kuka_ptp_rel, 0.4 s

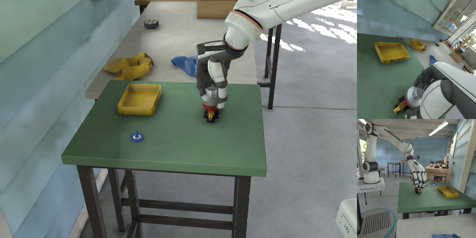R joints 49 7 113 -38 35 38, 413 -465 920, 0 2 -100, 26 -96 -2, 72, tips 21 19 177, 30 113 178, 5 113 178, -18 114 173, -39 117 155. Torso joints 416. Camera 602 472 1458, -8 -84 -54, -99 12 -4

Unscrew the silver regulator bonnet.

PTP_REL {A1 -7.14, A2 7.36, A3 -9.15, A4 -19.18, A5 28.35, A6 31.23}
GRIP(66.3)
SET_thumb({thumb_x 0.9, thumb_y 3.9, thumb_z 0.0})
SET_index({index_x 0.0, index_y -1.8, index_z 0.0})
SET_middle({middle_x 0.0, middle_y -0.9, middle_z 0.0})
SET_ring({ring_x 0.0, ring_y -3.8, ring_z 0.1})
SET_little({little_x 0.0, little_y -3.2, little_z 0.0})
